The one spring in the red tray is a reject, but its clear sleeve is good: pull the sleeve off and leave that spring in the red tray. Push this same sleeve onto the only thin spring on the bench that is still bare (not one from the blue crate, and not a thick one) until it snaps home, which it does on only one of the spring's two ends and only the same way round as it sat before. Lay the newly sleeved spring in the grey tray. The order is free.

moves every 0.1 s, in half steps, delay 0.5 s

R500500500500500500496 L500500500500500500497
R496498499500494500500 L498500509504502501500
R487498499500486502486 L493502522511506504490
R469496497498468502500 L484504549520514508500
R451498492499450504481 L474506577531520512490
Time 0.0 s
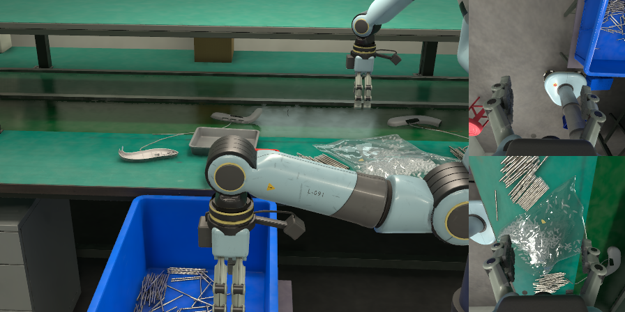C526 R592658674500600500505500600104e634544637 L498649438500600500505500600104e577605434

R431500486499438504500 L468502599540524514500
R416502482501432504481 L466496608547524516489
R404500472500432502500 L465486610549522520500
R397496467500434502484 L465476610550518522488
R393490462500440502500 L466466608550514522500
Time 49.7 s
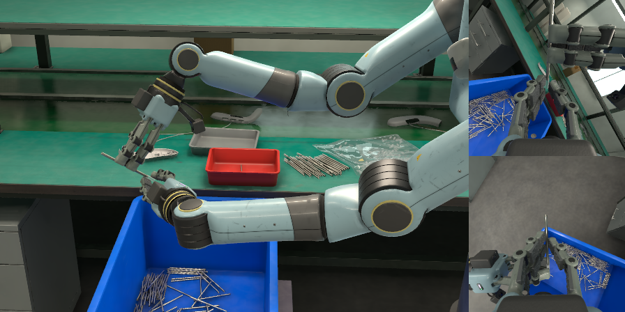C526 R447630515448578465458512590005e554601540 L460641518459512590551421534006e558612451

R502500502
hold
R504500501 L500498500
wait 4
R500498500500500500507
hold
hold
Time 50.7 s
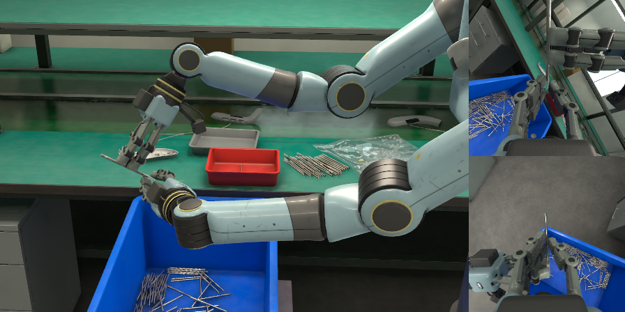C526 R448630515448578465458512590005e555602540 L459640518459512590551421534006e558612451

hold
R500500500
R500502500502500498500
R500502498
R500500498502500498500
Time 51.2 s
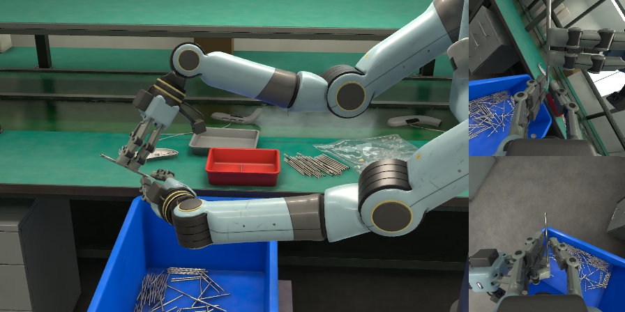C526 R448630515448578465458512590012e555602540 L459640518459512590551421534006e558612451

hold
hold
hold
hold
R502498500502500498500
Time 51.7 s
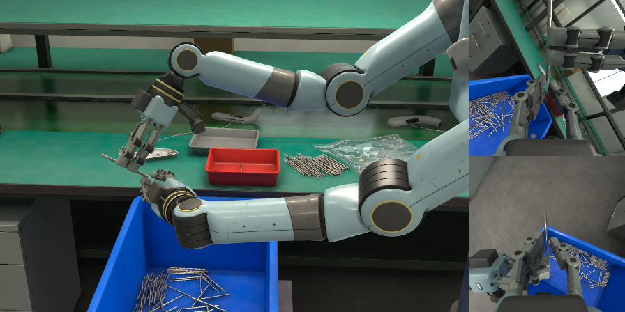C526 R447630515449579466459512590012e554601540 L459640518459512590551421534006e558612451

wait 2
R500500500500498498500
hold
R500498500500500500500
R502500500
hold
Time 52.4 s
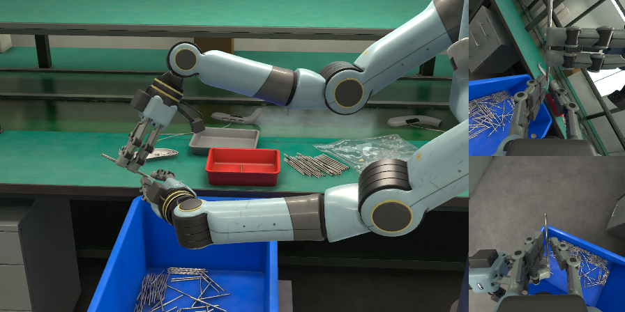C526 R447630515450580467459512590012e554600540 L459640518459512590551421534006e558612451

hold
hold
R500500500500500500488
hold
hold
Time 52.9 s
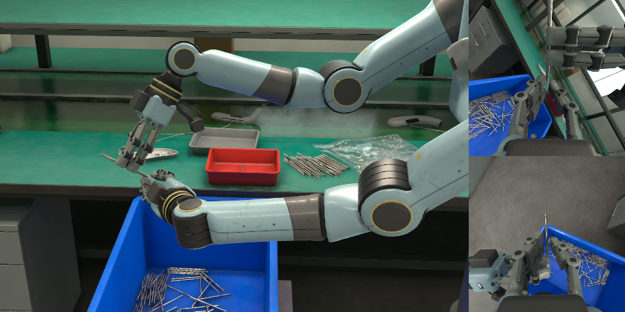C526 R447630515451580466458512590012e553599540 L459640518459512590551421534006e558612451

hold
hold
R502498500
hold
hold
hold
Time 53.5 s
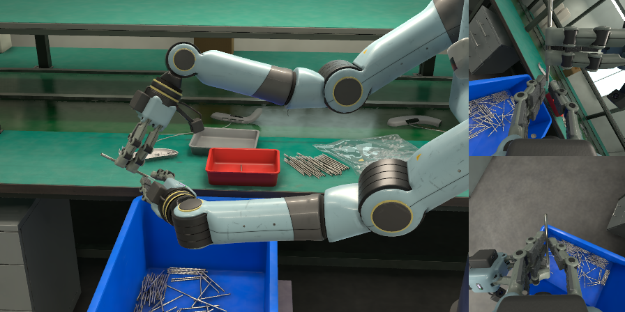C526 R447631515451580466458512590005e553599540 L459640518459512590551421534006e558612451

R502498502498500502500
hold
R505500503498502502500
hold
R506502501
R506504501
R507504503
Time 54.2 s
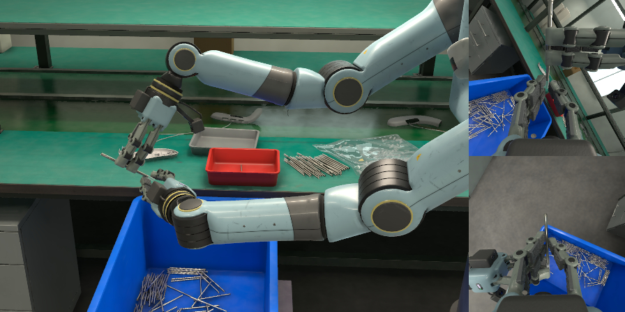C526 R447631515450580466458512590005e553600540 L459640518459512590551421534006e558612451

R507504503
hold
hold
hold
R502500502
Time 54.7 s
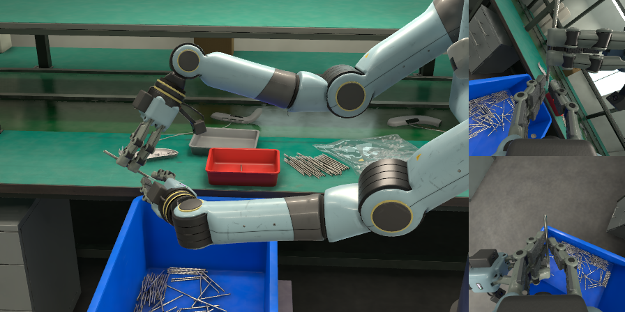C526 R448631515449579466459512590004e555602540 L460641518459513590551421534006e558612451

R500500500
R500498500
R500496500500500500510
R500496500500500500506
hold
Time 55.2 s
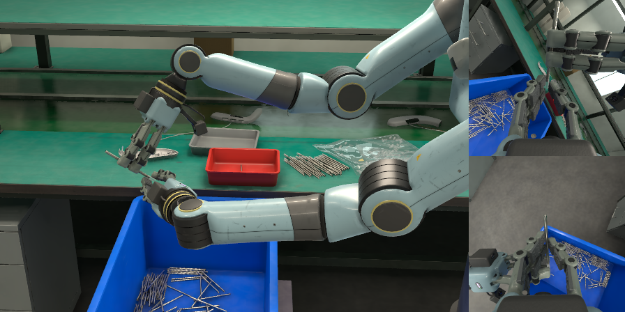C526 R448631516448579466459512590003e555602540 L460641518459512590551421534006e558612451

hold
hold
R502498500501500496500
R502498500504498491500
R502498500507498486500
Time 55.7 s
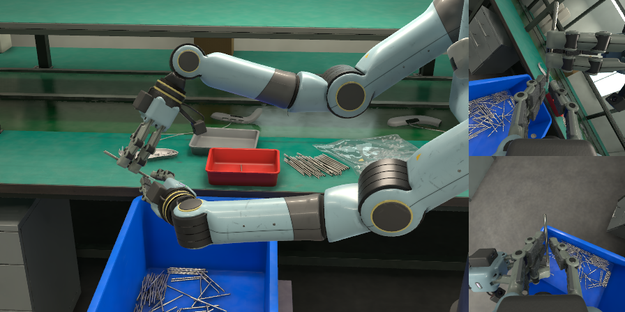C526 R448631515449579466459513590012e555601540 L459640518459512590551421534006e558612451

R500498500508498482500
R502496500510498479500
R502496502510496479500
R502496502509498484500
R500496502506498489500
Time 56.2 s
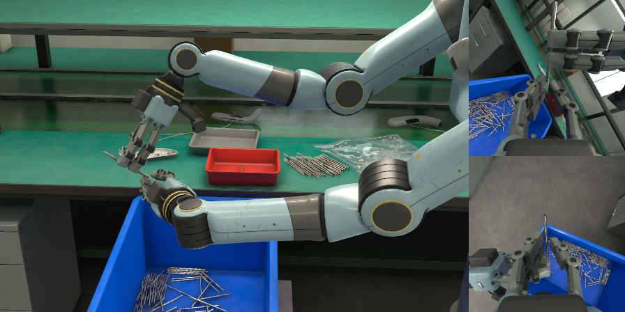C526 R448631515451581466459513590012e553599540 L459640518459512590551421534006e558612451

R502498500503500493500
hold
hold
hold
hold
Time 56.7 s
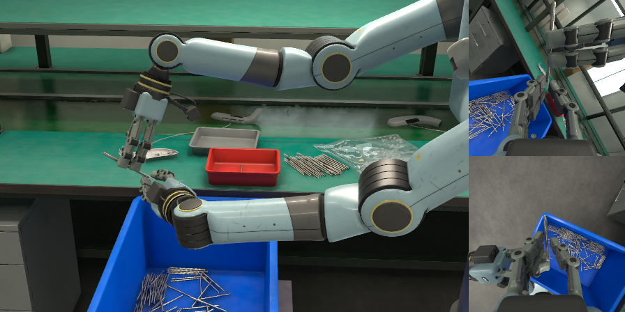C526 R448631516467590473459512590012e545584540 L459640518459512590551421534006e558612451

R500500500500500500488
hold
hold
hold
hold
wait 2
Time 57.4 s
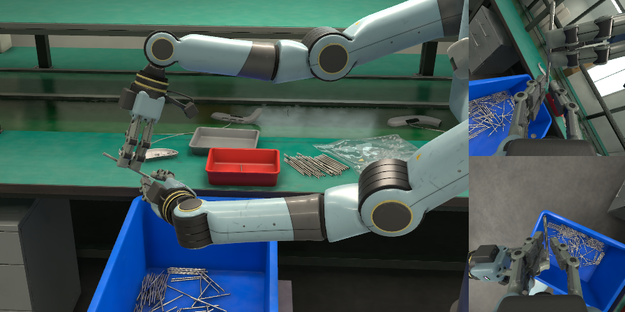C526 R448631516469591473459512591012e545582540 L459640518459512590551421534006e558612451

hold
R502500500
R502502500
R504502499
R504504501
R506504501
R506504501
R506506501
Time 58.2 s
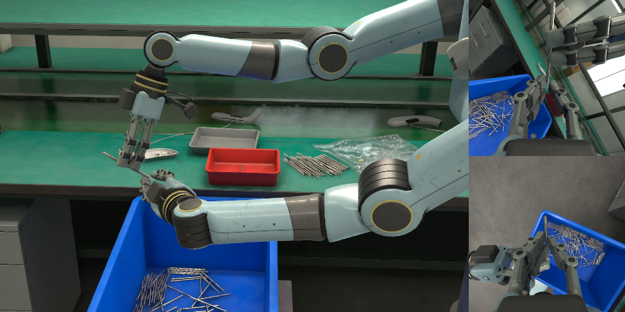C526 R448631516469591473459512591005e545582540 L459641518459512590551421534006e558612451

R509508502
hold
hold
R506506501
hold
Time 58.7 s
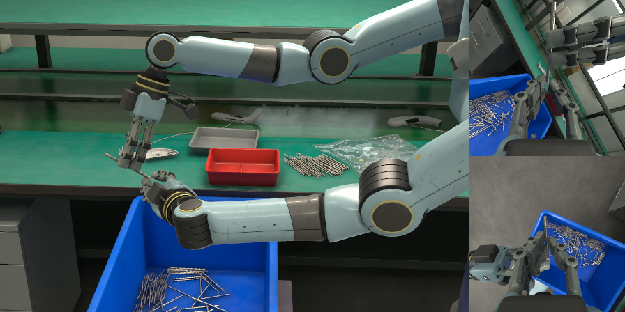C526 R448631516468591473459512591005e545584540 L460641518459513590551421534006e558612451

hold
R504504501
hold
R504506501
hold
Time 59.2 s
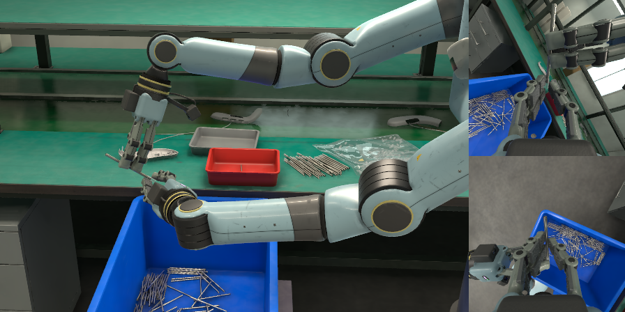C526 R449632516468591473459512591005e546586540 L460641518459513590551421534006e558612451

R507508503
R507510503
R509512504
R509512504
R511514504
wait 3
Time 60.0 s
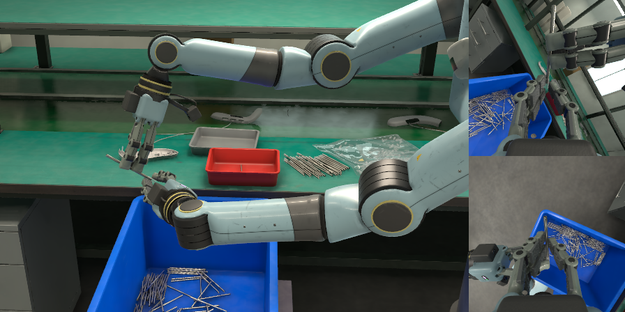C526 R449632516468591473459512591005e546586540 L460641518459513590551421534006e558612451

R509512502
R509514504
hold
R509516504
hold
R511516504
R511516504
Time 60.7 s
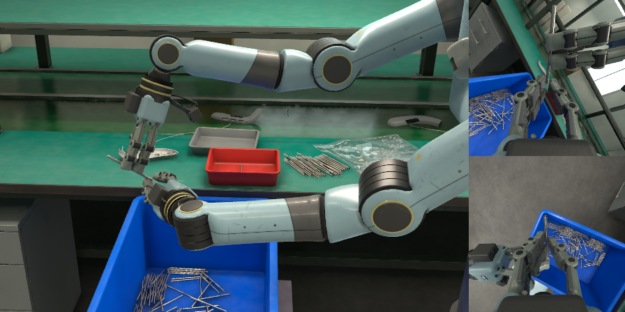C526 R450633516467591473459512591005e547588540 L460642518460513591550421534006e558612451

hold
hold
hold
hold
hold
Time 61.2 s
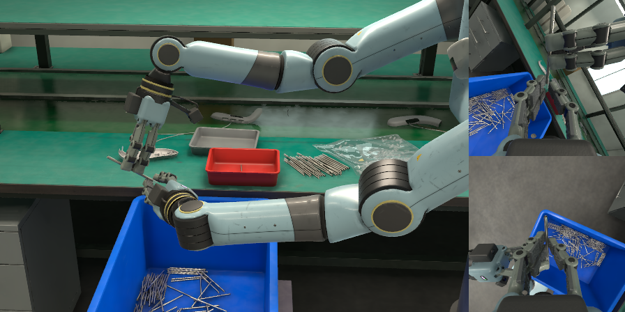C526 R450633516467590473459512591005e547589540 L461642518460514591550421534006e558612451

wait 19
R511516504
hold
hold
hold
R511516504
hold
R511518504
hold
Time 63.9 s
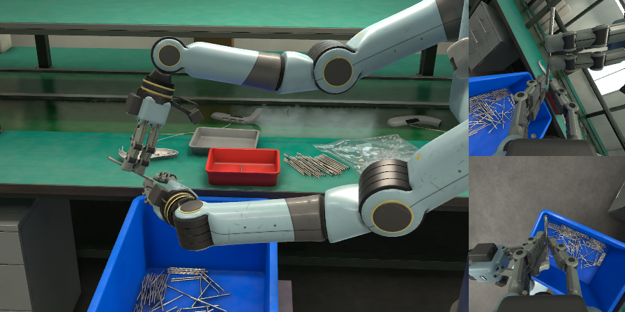C526 R450633516467590473459512591005e547589540 L461642518460514591550421534006e558612451

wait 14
R511516504
hold
hold
hold
hold
hold
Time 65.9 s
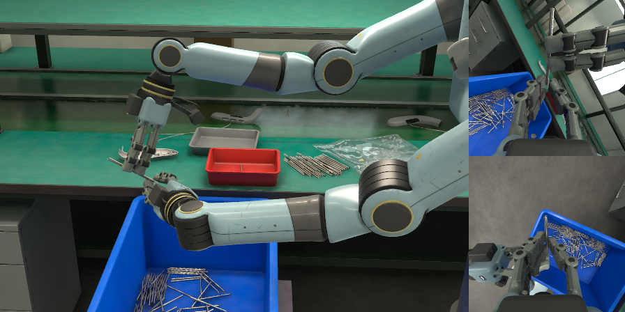C526 R450634516467590473459512591005e548589540 L461642518460514591550420534006e558612451

hold
hold
hold
R511516504
hold
hold
hold
hold
hold
hold
hold
hold
R511516504
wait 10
R511516504
hold
hold
hold
R511516504
hold
hold
hold
hold
hold
hold
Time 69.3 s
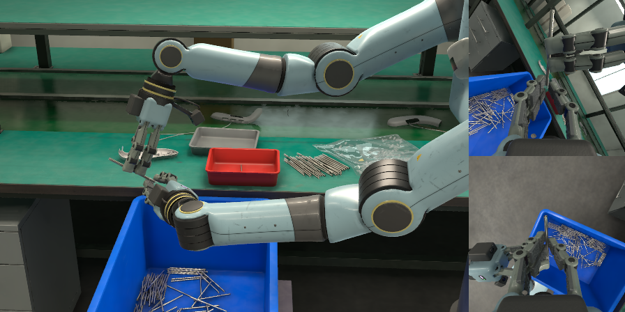C526 R450634517467590473459512591005e548590540 L461642518460514591550420534006e559612451

R511516504
hold
hold
hold
hold
hold
hold
R511516506
hold
hold
hold
hold
hold
hold
hold
hold
R511516504
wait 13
R511518504
hold
hold
hold
hold
hold
hold
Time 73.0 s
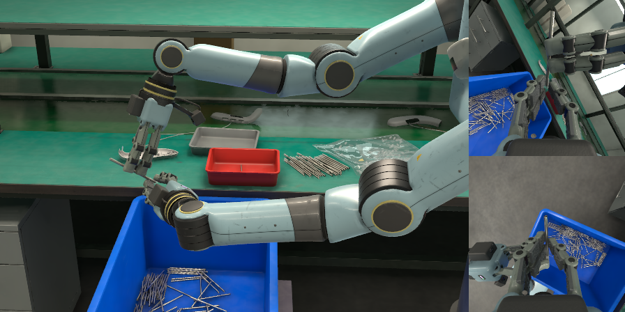C526 R451634517467590473459513591005e548591540 L461642519460514591550420534006e558612451

hold
hold
R511516506
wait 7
R509514504
R507512503
R504506501
R502502500
R502498500
R500496498
R498494498
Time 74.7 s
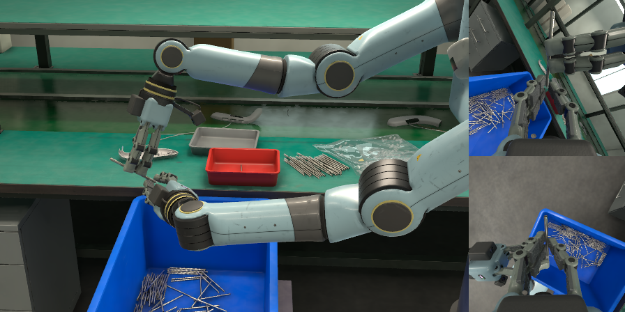C526 R451634517467590473459513591005e548591540 L461642519460514591550420534006e558612451

R498492498
R498492498
hold
hold
hold
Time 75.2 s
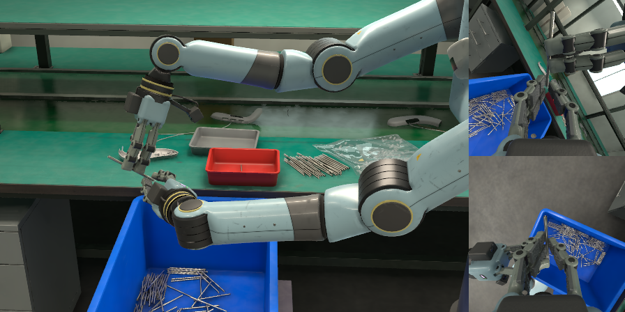C526 R450632516469591473459513590005e546587540 L460641518459513590551421534006e558612451

hold
hold
R498496500
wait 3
L504500499500500500514
hold
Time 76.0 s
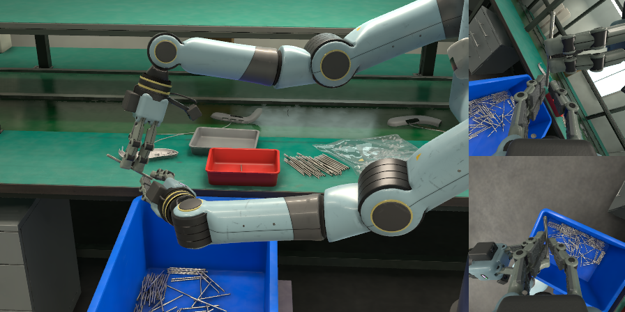C526 R449632516469591473459513591005e546586540 L459640518459512590551421534006e558612451

hold
hold
R502500500
hold
hold
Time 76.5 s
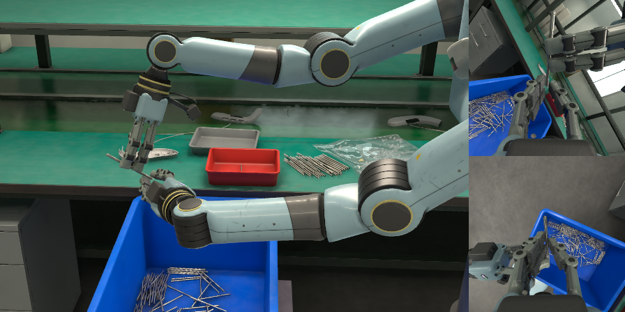C526 R449631516469591473459512591005e546585540 L459640518458512590551421534010e558612451

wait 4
L507496492
R500498500 L510494481
R498492498 L516492462
R496482501 L516482450501500504500
R490470512 L507466449500498508500
R486464532 L495446458499496515500
R489476570504502501500 L486436466498496519500
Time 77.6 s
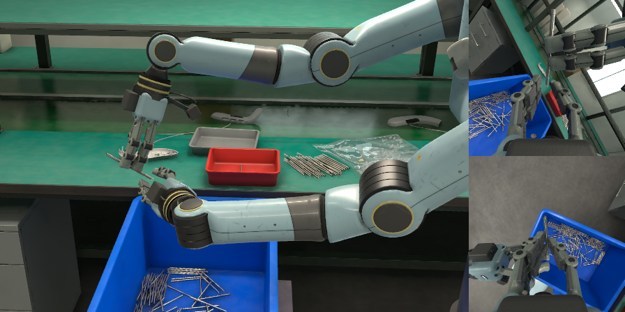C526 R449631516469591473459513591005e546585540 L460640518458512590551421534020e559613450

R497498607506502501500 L483432471498496521500
R505510628506502499500 L485430470498496521500
R510510631506502499500 L488428472498496521500
R516508628508502500500 L492428471500496520500
R520508627510502500500 L494428473500496520500
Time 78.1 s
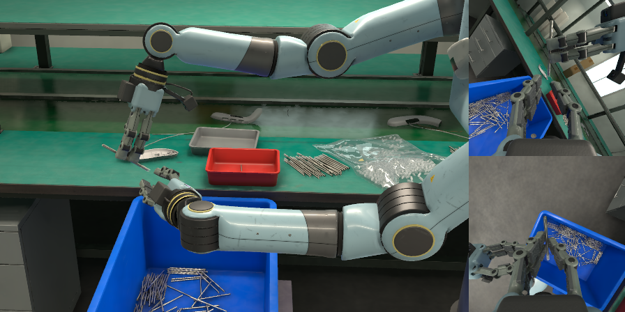C526 R447626518469591474459512591005e544580542 L462633506456511589554424536020e565619445

R524506628510502498500 L498430474498496521500
R528506627510502498500 L501434475498498521500
R533502624512500499500 L502450483499498515500
R539502622512500499500 L502466489500498510500
R543498622512500497500
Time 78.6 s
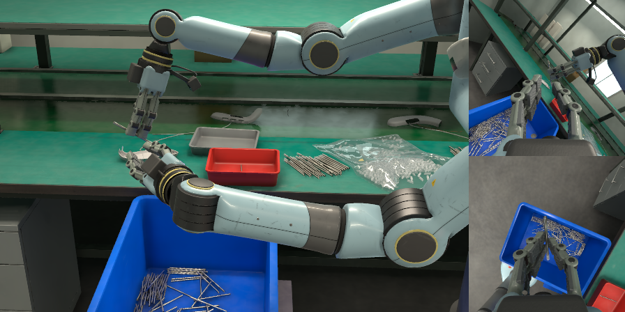C526 R448628549469593479461507592005e545585557 L458616499452504588566436539020e565620442

R545498623512500497500 L502494498
R549494620514498497500
R554494617514498497500
R558488614514498497500
R562486613515496495500
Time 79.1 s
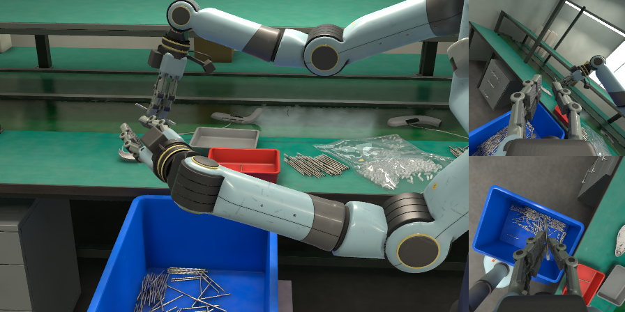C526 R457629584469595489462498592005e551591576 L458601494450498586574447542020e564620439

R566482613515494495500
R569482610517494494500
R573478607517494494500
R574474603517494492500
R577468600519494492500
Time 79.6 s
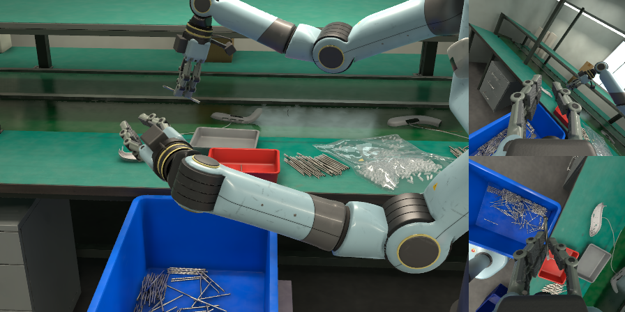C526 R470627615472596500460488591005e560593592 L458601493450498586574447541020e565620439

R581466597521492491500
R586464594520492489500
R587458589520490487500
R585454582520490487500
R581456572519490486500
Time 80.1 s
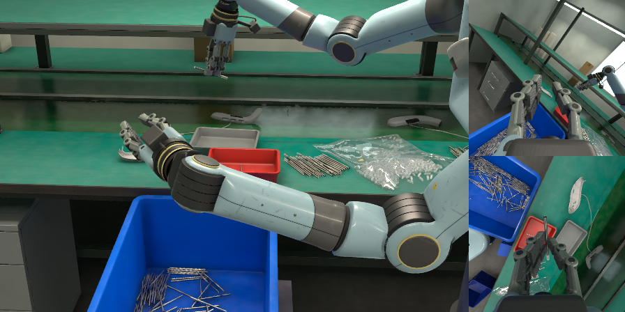C526 R486622640476596511455479586005e569592605 L458601493450497586574447541020e565620439

R563464552516492488500
R542474532510494492500
R519488514
R507496505
hold
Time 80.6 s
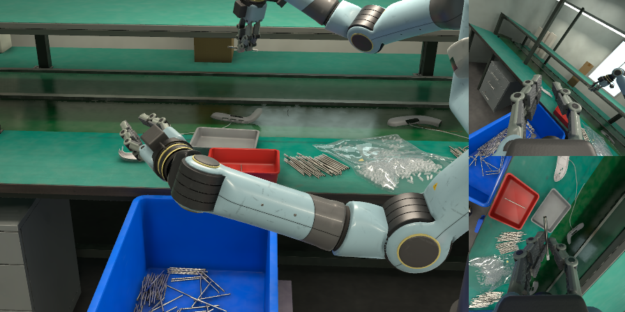C526 R510611666484595528444468576005e587588621 L458601494450497586574447541020e565620439

R500498500502500500500
R500498500
hold
hold
hold
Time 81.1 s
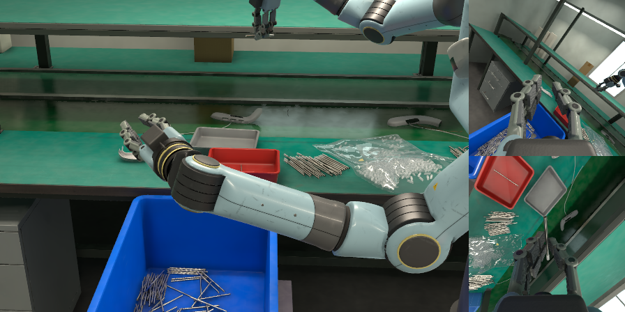C526 R517607672488593534440466572005e591586624 L458601493450498586574447541020e565620439

R502500500
R502502500
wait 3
R500500498 L500502500
R500508498e500508500 L500508500e498508500
R502518500e500518502 L500516500e498520500
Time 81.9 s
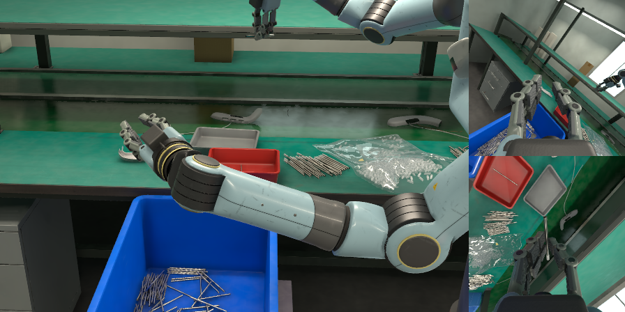C526 R517607672488593534440466572005e591586624 L458601493450497586574447541020e565620439

R502528500e500530502 L502528500e498532498
R500534500e500536502 L502536500e498540498
R500542500e500542502 L500544498e500544500
R500552500e502546502 L500552498e500546500
R502554500e504546501 L500554500e500546500
R502548500e502544502 L502548500e500546500
